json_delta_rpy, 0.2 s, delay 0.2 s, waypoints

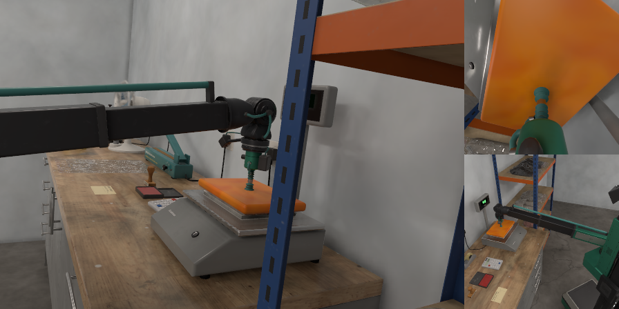R 721 718 147, 0 0 -100, 10 100 0, 0. Camera 920 -175 362, -27 95 -14, 95 29 11

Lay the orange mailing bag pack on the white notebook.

{"arm": {"position": {"x": -0.6, "y": 0.0, "z": -7.9}, "rotation": {"roll": 0.0, "pitch": -0.1, "yaw": 0.7}}}
